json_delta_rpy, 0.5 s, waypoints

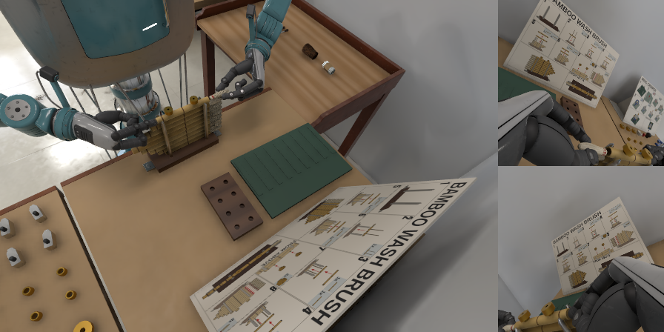R 338 -63 134, 8 97 -24, 99 -6 10, 0, tips 21 44 80, 17 47 124, 6 43 75. L 341 122 134, -4 -98 -21, -98 1 18, 1, tips 16 -35 124, 17 -56 126, 7 -45 63. Base. Camera 745 -163 586, -39 39 -84, 60 80 9

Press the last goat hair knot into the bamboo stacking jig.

{"right": {"position": {"x": -0.2, "y": -0.2, "z": -0.2}, "thumb": {"thumb_x": 0.0, "thumb_y": 0.1, "thumb_z": 0.1}, "index": {"index_x": -0.4, "index_y": 1.4, "index_z": 0.8}, "middle": {"middle_x": 0.1, "middle_y": 0.0, "middle_z": 0.1}}, "left": {"position": {"x": -0.7, "y": -11.3, "z": 0.6}, "rotation": {"roll": 0.0, "pitch": 0.1, "yaw": 1.7}, "grip": 0.00, "thumb": {"thumb_x": 4.0, "thumb_y": -26.6, "thumb_z": -11.1}, "index": {"index_x": 5.0, "index_y": 26.5, "index_z": -13.0}}, "base": {"forward": -0.1, "left": 0.0, "turn_left": 0.0}}
